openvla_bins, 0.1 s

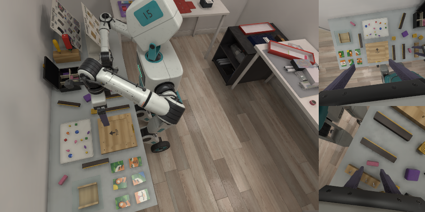R -362 -172 1300, -10 51 85, -78 49 -39, 63. L -246 18 776, -10 51 85, -28 -84 47, 128. Base. Camera 1121, 10 -51 -85

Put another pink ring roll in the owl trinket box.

129 132 130 128 128 128 125 128 128 128 128 128 128 255 128 128 128
